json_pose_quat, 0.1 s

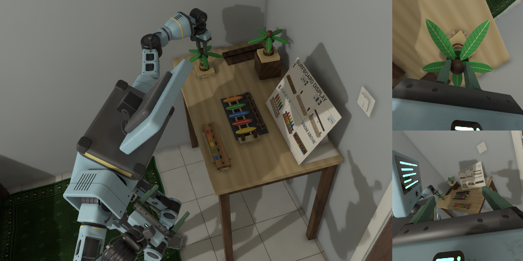R 361 -278 436, 33 94 -7, 86 -33 -39, 110. L 105 825 151, 1 0 -100, -94 35 -1, 31. Base. Camera 695 -772 1379, -27 61 -74, 95 29 -10
{"right": {"position": [0.361, -0.278, 0.436], "rotation": [0.499, -0.668, -0.297, -0.465], "gripper": 0.110}, "left": {"position": [0.105, 0.825, 0.151], "rotation": [0.003, -0.570, 0.822, -0.003], "gripper": 0.031}, "base": [0.000, 0.000, 0.000]}

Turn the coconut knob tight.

{"right": {"rotation": [0.499, -0.669, -0.296, -0.464]}, "left": {"rotation": [0.003, -0.584, 0.812, -0.003], "gripper": 0.042}}
